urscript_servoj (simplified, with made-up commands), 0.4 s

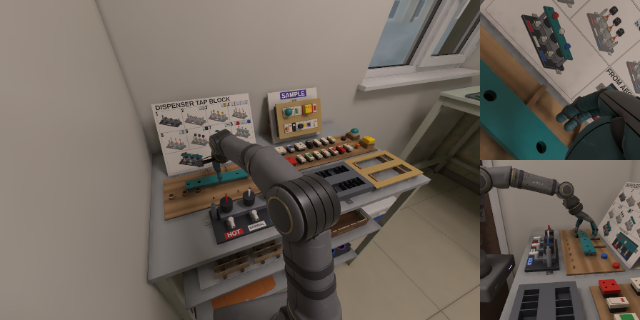R joints -2 20 15 87 -16 44 18, 561 122 54, -10 -3 -99, 99 9 -10, 68, tips 13 -1 105, 18 79 105, 3 79 106. Torso joints 412. Camera 24 142 537, 77 -15 -62, -20 -98 0
servoj([-0.0310, 0.3554, 0.2687, 1.5149, -0.2835, 0.7603, 0.3167])
rq_move(41)
set_thumb([0.013, -0.001, 0.105])
set_index([0.018, 0.079, 0.105])
set_middle([0.003, 0.079, 0.106])
set_torso([0.412])

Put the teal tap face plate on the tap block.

servoj([-0.0454, 0.3906, 0.2635, 1.4853, -0.2976, 0.7625, 0.3282])
rq_move(46)
set_thumb([0.013, 0.000, 0.105])
set_index([0.018, 0.078, 0.105])
set_middle([0.003, 0.077, 0.106])
